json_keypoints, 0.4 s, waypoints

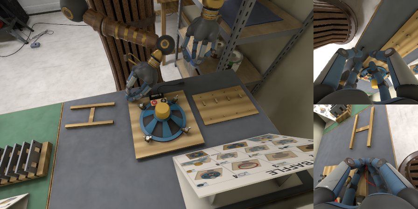R 395 -144 44, 20 -75 -63, -30 56 -77, 10, tips 0 -10 179, 10 2 179, 3 19 179, -13 -1 180. L 399 190 148, 6 -16 -99, 40 91 -12, 35, tips 0 28 179, 27 0 179, 0 -27 179, -27 0 179. Base. Camera 860 -173 621, -53 18 -83, 39 92 -4
{"right": {"points": [371.2, -54.0, 118.8, 399.4, -152.8, 55.1, 390.6, -136.2, 32.3], "thumb": [0.0, -10.5, 179.0], "index": [10.2, 1.8, 179.1], "middle": [2.7, 18.7, 178.8], "ring": [-12.7, -1.0, 180.5]}, "left": {"points": [392.2, 209.3, 266.5, 410.2, 215.5, 144.9, 387.9, 165.4, 151.6], "thumb": [0.0, 27.5, 179.0], "index": [27.3, 0.0, 178.5], "middle": [0.2, -27.2, 178.7], "ring": [-27.3, 0.2, 178.9]}, "base": [0.0, 0.0, 0.000]}

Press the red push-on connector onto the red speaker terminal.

{"right": {"points": [373.8, -55.3, 114.4, 401.7, -153.6, 49.9, 393.2, -137.7, 28.2], "thumb": [0.0, -14.6, 178.0], "index": [13.3, 0.8, 178.0], "middle": [-0.4, 16.2, 177.6], "ring": [-13.3, 0.7, 178.3]}, "left": {"points": [392.1, 209.1, 266.5, 410.1, 215.4, 144.9, 387.8, 165.3, 151.5], "thumb": [0.0, 27.1, 178.9], "index": [28.0, -0.5, 179.0], "middle": [0.3, -27.4, 178.7], "ring": [-27.0, 0.2, 178.8]}}
